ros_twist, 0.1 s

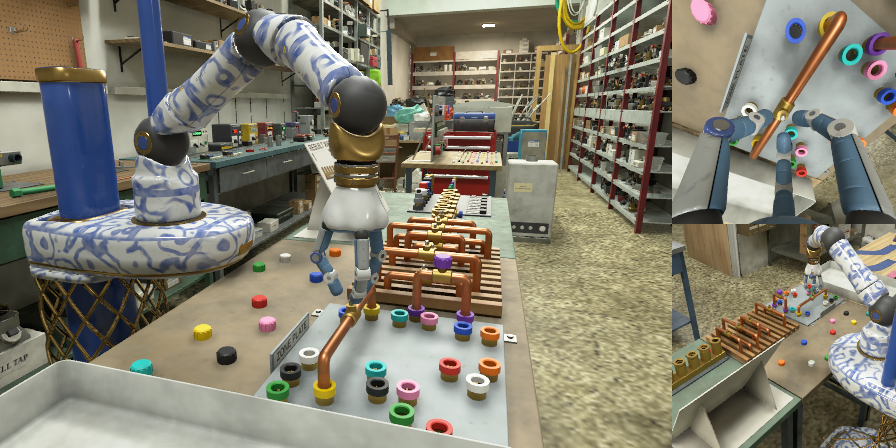R 561 -258 86, -2 -1 -100, 100 -1 -2, 25, tips 0 -23 146, 17 10 147, -17 9 146. Base. Camera 734 -857 338, -30 92 -24, 95 31 -1

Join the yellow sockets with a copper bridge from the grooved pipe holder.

twist: {linear: {x: -0.005, y: 0.003, z: -0.003}, angular: {x: 0.01, y: -0.05, z: 0.00}}
gripper: {position: 0.016}
thumb: {thumb_x: 0.000, thumb_y: 0.019, thumb_z: 0.000}
index: {index_x: -0.012, index_y: -0.007, index_z: 0.000}
middle: {middle_x: 0.011, middle_y: -0.006, middle_z: 0.000}
cmd_vel: {linear: {x: 0.000, y: 0.000}, angular: {z: 0.00}}
